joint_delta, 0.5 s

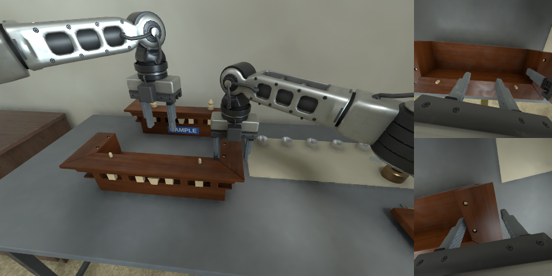R joints 92 10 -86 69 -90 95 59, 511 -18 926, 0 0 -100, 0 -100 0, 72. L joints 111 31 -101 77 -73 94 36, 516 170 1012, 0 0 -100, -15 -99 0, 52. Torso joints 347. Base. Head 6 34. Camera 128 9 1239, 82 9 -56, 10 -99 0

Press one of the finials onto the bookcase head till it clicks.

R512501506500507512500500 B500500500 E499500
